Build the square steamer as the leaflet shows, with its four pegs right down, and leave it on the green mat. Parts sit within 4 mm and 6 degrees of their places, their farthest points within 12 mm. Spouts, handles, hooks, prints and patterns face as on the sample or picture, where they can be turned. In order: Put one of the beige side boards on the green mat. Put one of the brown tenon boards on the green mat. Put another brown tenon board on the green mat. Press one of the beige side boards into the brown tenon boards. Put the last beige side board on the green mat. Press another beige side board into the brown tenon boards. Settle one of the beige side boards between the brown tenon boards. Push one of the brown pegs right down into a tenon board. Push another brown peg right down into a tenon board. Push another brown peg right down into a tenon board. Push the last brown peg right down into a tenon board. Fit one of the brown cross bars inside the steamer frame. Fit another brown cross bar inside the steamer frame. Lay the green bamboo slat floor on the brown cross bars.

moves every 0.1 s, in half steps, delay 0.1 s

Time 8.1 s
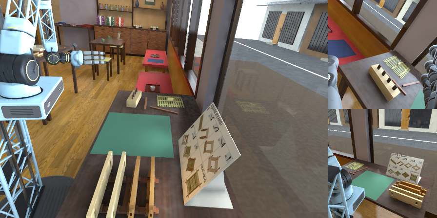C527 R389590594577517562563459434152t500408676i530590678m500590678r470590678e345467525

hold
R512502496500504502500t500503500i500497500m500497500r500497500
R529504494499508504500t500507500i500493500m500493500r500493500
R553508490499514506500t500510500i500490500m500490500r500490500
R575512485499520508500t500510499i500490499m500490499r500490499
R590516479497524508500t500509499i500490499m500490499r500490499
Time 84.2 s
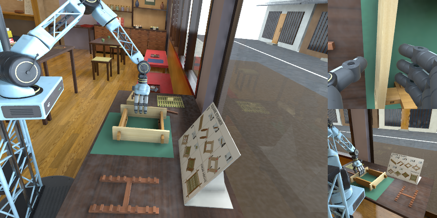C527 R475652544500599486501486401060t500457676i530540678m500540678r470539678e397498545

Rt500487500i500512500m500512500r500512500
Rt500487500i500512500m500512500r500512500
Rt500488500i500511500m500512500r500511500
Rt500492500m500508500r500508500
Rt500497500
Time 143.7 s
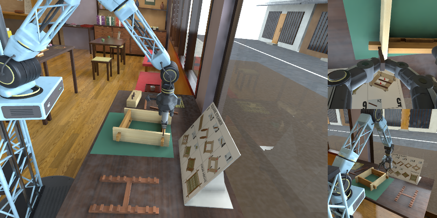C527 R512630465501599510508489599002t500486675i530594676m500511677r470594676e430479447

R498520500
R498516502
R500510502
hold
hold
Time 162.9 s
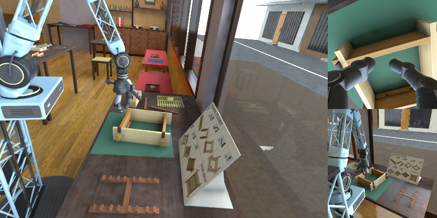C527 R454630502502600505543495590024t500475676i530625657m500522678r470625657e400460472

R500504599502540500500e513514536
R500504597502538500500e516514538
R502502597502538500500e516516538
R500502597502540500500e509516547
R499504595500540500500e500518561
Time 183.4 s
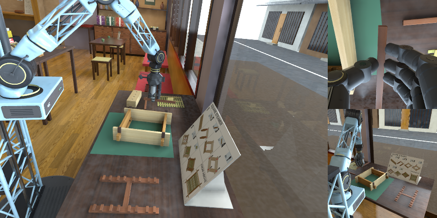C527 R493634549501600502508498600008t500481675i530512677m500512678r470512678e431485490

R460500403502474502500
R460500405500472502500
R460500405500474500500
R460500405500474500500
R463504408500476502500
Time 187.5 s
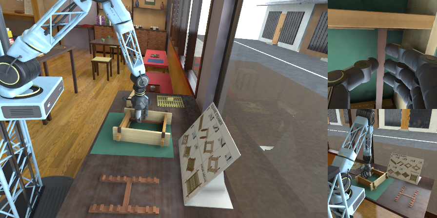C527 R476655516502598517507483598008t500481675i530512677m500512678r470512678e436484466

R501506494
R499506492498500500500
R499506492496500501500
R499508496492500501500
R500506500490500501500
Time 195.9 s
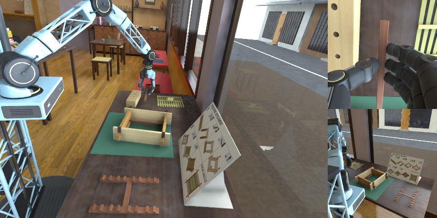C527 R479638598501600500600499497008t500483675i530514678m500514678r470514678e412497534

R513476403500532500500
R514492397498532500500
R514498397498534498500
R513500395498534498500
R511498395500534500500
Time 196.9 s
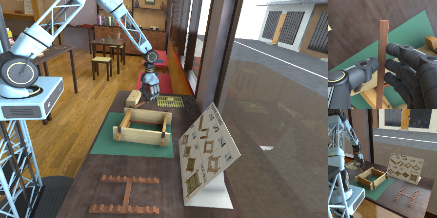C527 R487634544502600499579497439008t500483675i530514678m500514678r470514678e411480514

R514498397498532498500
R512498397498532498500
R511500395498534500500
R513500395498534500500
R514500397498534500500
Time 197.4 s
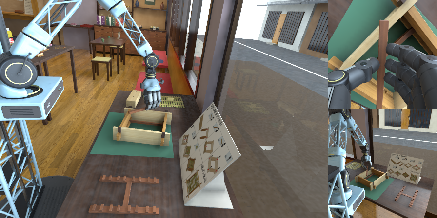C527 R490634515502600497556496417008t500483675i530514678m500514678r470514678e414477505

R513502403498532498500
R512510413498528498500
R509518438498520500500
R504528471
R501526492500502500500t500526487m500485494r500485494
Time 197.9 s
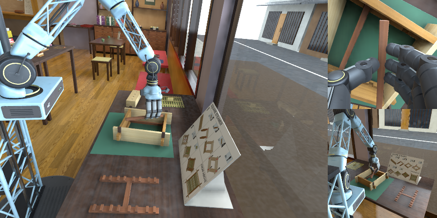C527 R493636495502600496535496406008t500483675i530514678m500514678r470514678e418478500

R498514500
hold
hold
hold
R498514500502502502500
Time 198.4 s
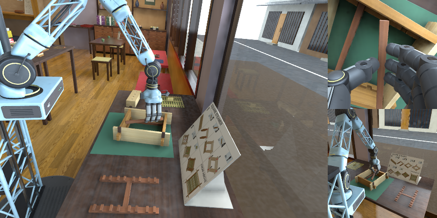C527 R493639494502600496534496406008t500483675i530514678m500514678r470514678e420479500

R494530501504504501500
R495546497502508502500
R499548492500512500500
R501538492498514500500
R501520492498516498500
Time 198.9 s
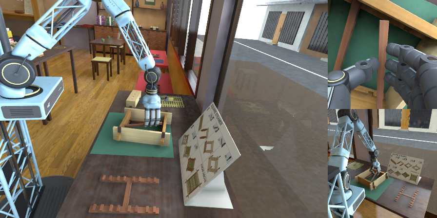C527 R492648493500600497529497404008t500483675i530514678m500514678r470514678e426484500

R499510492496516499500
R499508490496516499500
R501508490494516499500
R501508490494516499500
R499508492494516499500
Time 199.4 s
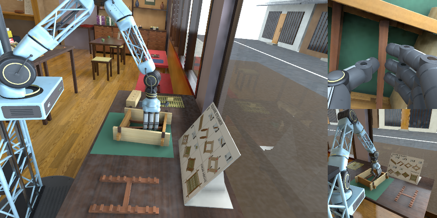C527 R492652490500600493514493401008t500483675i530514678m500514678r470514678e427488505

R501508490494516499500
R501506490494514499500
R499506492496512501500
R499502492496512501500
R499502494494510501500
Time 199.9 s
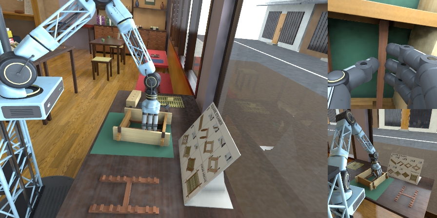C527 R492654488499599488499488401008t500483675i530514678m500514678r470514678e427492511

R499502494494510499500
R501502494494508499500
hold
hold
hold
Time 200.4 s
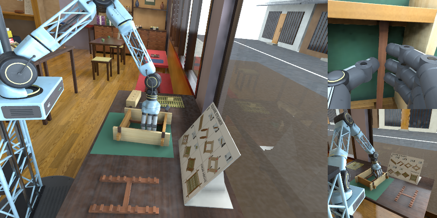C527 R492654486499599484492484402008t500483675i530514678m500514678r470514678e426494515

R500502498500502502500
R500506498
R500510498500500502500
R498508498
R498506502
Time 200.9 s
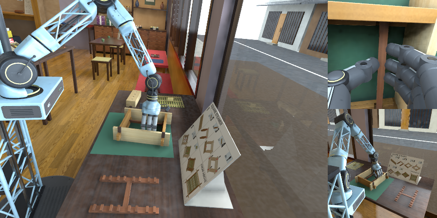C527 R492655486498599484492484402008t500483675i530514677m500514678r470514678e427495515

R499508504
R499508506t500525488
R499508508504500501500
R499510504508500501500
R500510498510500499500
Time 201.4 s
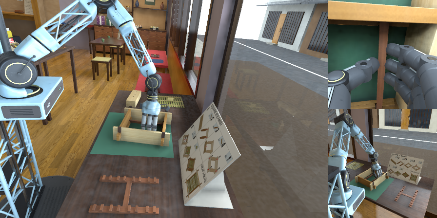C527 R492656487497599485492485401008t500483675i530514677m500514678r470514678e427495515

R500504498510500499500
R499504496510500499500
R499506496508500501500
R499506496506500499500
hold
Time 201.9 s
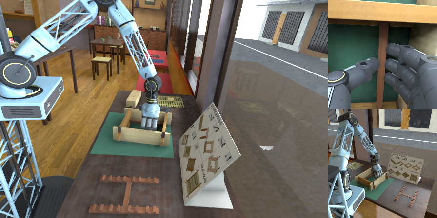C527 R492657487498600493492492401008t500483675i530514677m500514678r470514678e430493507

R500506498504500501500
hold
hold
Rt500513495i500492497m500492497r500492497
R500504500t500501500i500499500m500499500r500499500
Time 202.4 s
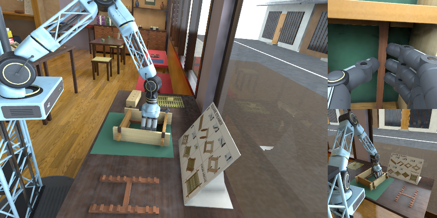C527 R492657487499600493492493401008t500483675i530514677m500514678r470514678e431493507

R500502500t500499500i500501500m500501500r500501500
R500500500
Rt500499499i500501499m500501499r500501499
R500500500
Rt500495500i500505500m500505500r500505500
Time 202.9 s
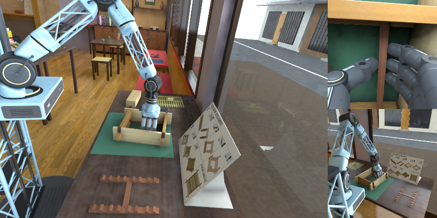C527 R492657487498600494492494401012t500481675i530516678m500516678r470516678e431492506

R500498500t500492501i500509500m500509500r500509500
R500480500t500494501i500510500m500510500r500510500
R500458500i500508500m500508500r500508500
R500432500i500502500
R501416504500498500500i500499500m500499500r500499500
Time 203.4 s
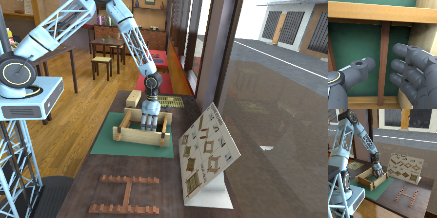C527 R492649487498600495492494400029t500475676i530527678m500527678r470527678e426487505

R504408516500488500500t500499500i500497500m500497500r500497500
R507416535500476498500
R514448559499458494500
R519482580498444486500
R523500588499438478500
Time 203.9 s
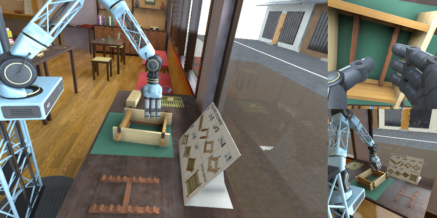C527 R495632497504600495516494401027t500474676i530524678m500525678r470525678e415478504

R521502588500438472500
R518500586499438466500
R518502586497438464500
R519502588493440467500
R521502588488440471500
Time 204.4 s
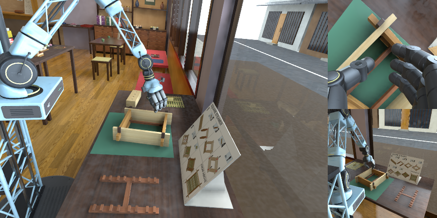C527 R502632523535594503567477430027t500474676i530524678m500524678r470524678e409475507

R521502590485442478500
R523502590480442485500
R523500588476444489500
R523500588477444491500
R523500588477444493500
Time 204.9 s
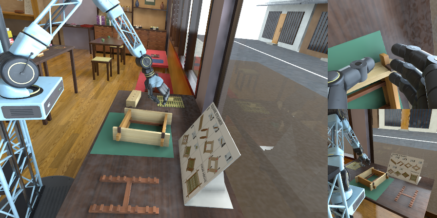C527 R507632544544590507588459474027t500474676i530524678m500524678r470524678e408480516

R524500585475442493500
R524500587475442493500
R523500588477444493500
R524500585477444495500
R524500587475442497500
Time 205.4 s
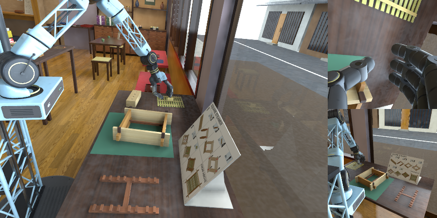C527 R513633568544589510583455532027t500474676i530524678m500524678r470524678e411487524

R524500587474440504500
R525500587473440508500
R528498585473440510500
R526500587475438512500
R526500587480438513500
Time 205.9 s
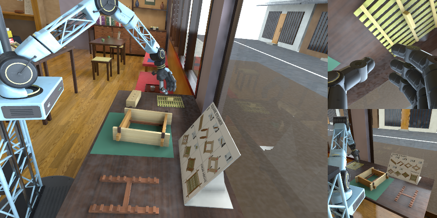C527 R520633595532595508547477585027t500474676i530524678m500524678r470524678e429503523

R526502587483438510500
R526512585489438508500
R523528580495442505500
R518554554498458500500
R508570531502476498500
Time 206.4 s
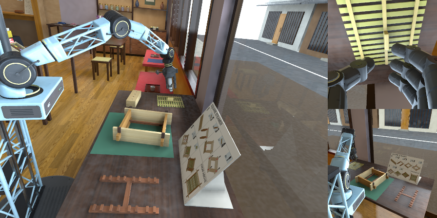C527 R526637614520597511502489599027t500474676i530524678m500524678r470524678e441524526

R502562514
R501544504502498500500
R500520500
R498508498
hold
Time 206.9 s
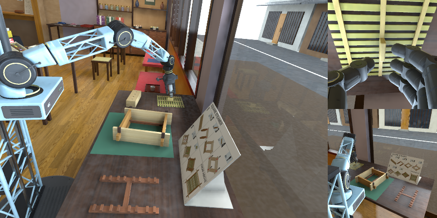C527 R527649617520597512495488599027t500474676i530524678m500524678r470524678e444535528

hold
R500512502
R501528504
R499540504500498500500
R498540502
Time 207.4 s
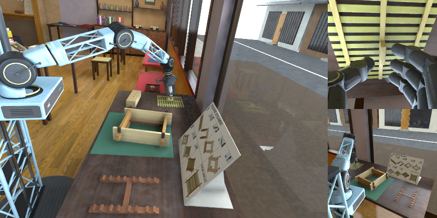C527 R527654618520597513495488599027t500474676i530524678m500524678r470524678e444538529

R498536500
R500526500
R500514500
hold
hold
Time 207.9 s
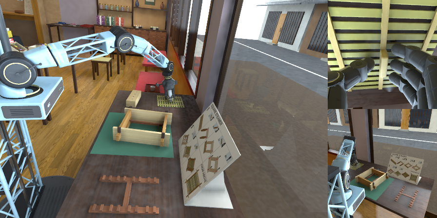C527 R527660618520597513494488599027t500474676i530524678m500524678r470524678e445542530

Rt500510500m500492501
Rt500520496m500485495
Rt500520496m500484495
Rt500517495m500484494
Rt500521492m500485494
Rt500521491m500484493
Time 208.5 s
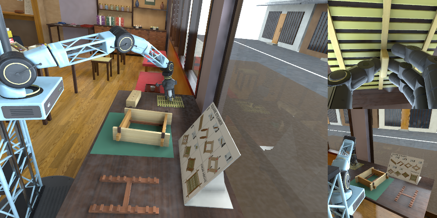C527 R527660618520597513494488599006t500488675i530524678m500517677r470524678e445542530

hold
Rm500481492
Rt500516492m500479492
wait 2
R500484498
R500466498
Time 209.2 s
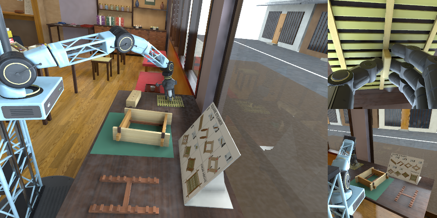C527 R527659618520597513494488599006t500491674i530524678m500520677r470524678e445541530

R500444500
R500430500
R497412496
R494402489
R483408466500502500500
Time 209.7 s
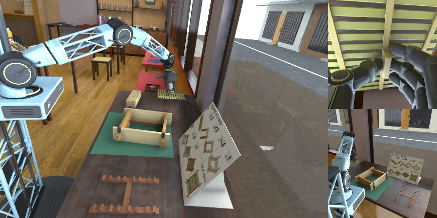C527 R526639617520597513494488599006t500491674i530524678m500520677r470524678e442528527

R472428443
R461456423500504500500
R455482411
R452498406500504502500
R452502404500504502500
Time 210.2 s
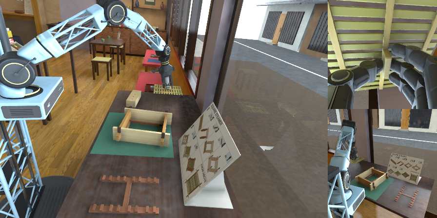C527 R516629597521597513497487599006t500491674i530524678m500520677r470524678e436503512

R452502404498504502500
R450502406498504502500
R452504406
R452504406498504500500
R453502408
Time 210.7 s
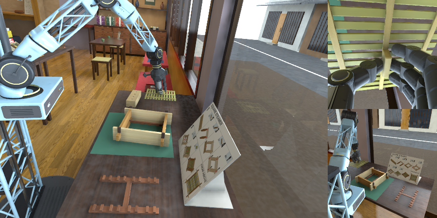C527 R503630571522597512500487599006t500491674i530524678m500520677r470524678e428486500

R451502410498504502500
R452502406
R454502403500504502500
R452502406
R453502408498504502500
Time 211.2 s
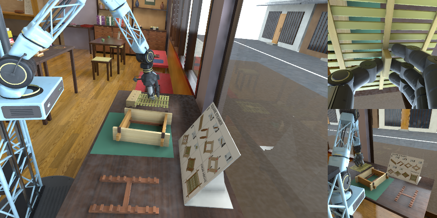C527 R491631548522597512503487599006t500491674i530524678m500520678r470524678e422477490

R453504408
R453504408498504500500
R452502406498504500500
R453502408498504502500
R456502415500504502500
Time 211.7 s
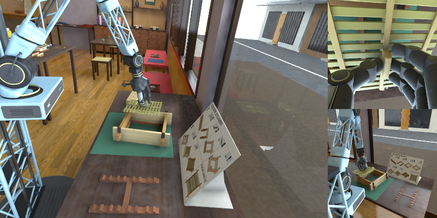C527 R478632523522597510507488599006t500491674i530524678m500520678r470524678e413468480

R463502424
R472502443498502500500
R481502462
R490500483
R497498494
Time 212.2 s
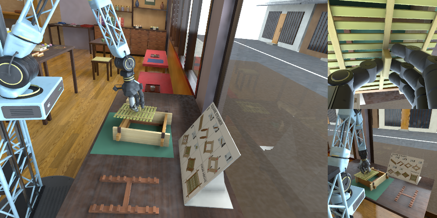C527 R470633507522597510508488599006t500491674i530524678m500520678r470524678e408463472

hold
hold
hold
hold
R515504490502500500500
R532508481504500499500
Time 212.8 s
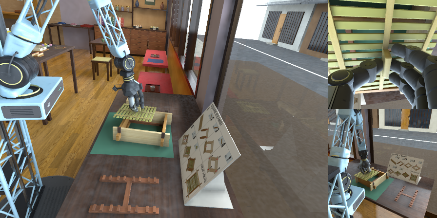C527 R470633507522597510509488599006t500491674i530524678m500520678r470524678e408463472

R541510474506500501500
R542510472506498501500
R542510472506498499500
R541514474506498499500
R528520482504498499500
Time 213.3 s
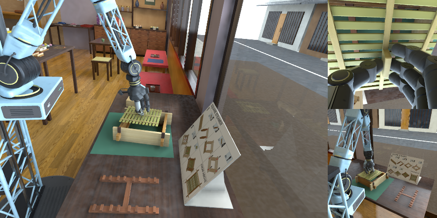C527 R481636500522597515507483598006t500491674i530524678m500520678r470524678e419469458

R515526490
R504528499502500500500
R500532500
R500536498
R498540500
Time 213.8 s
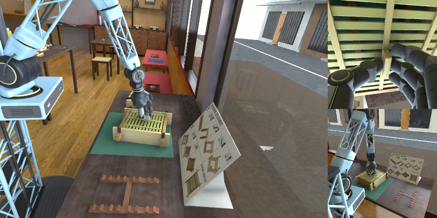C527 R485642498521596517507482598006t500491674i530524678m500520678r470524678e425473457

R500536500
R500528500
R500520500
R500516500
R500510500
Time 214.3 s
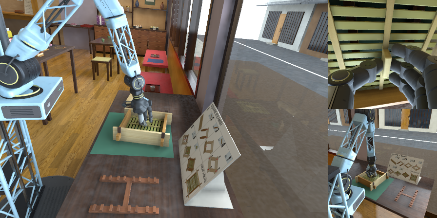C527 R485651498521596517507481598006t500491674i530524678m500520678r470524678e431479462

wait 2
Rt500508496m500489496
Rt500499500m500499500
R500502500i500501500m500500501r500501500
Rt500499500m500499500
Rt500499500i500502500m500500499r500502500
Rt500498500i500503500m500500499r500502500
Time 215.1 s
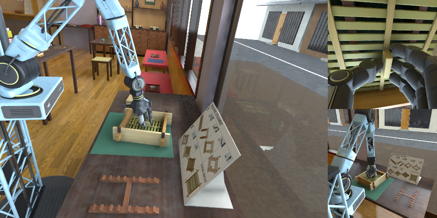C527 R485652498521596517507481598010t500490674i530525678m500523678r470526678e431479462

Rt500494500i500507500m500504499r500505500
Rt500483501i500511500m500509500r500508500
Rt500474501i500511500m500511500r500510500
Rt500472501i500507500m500508500
Rt500474501i500502500m500503500r500503500
Rt500479501i500499500m500499500
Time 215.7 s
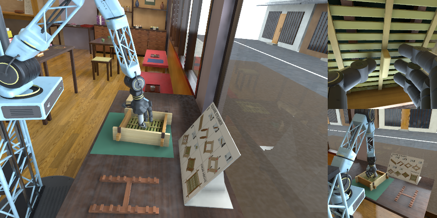C527 R485652499522596517507482598036t500474673i530536678m500533678r470535678e431479463

R498504498t500483502i500498500m500498500r500498499
Rt500486503i500497500m500497500r500497500
Rt500490503i500497500r500497500
R499506496t500492503i500497500r500497500
Rt500493504i500497500r500497500
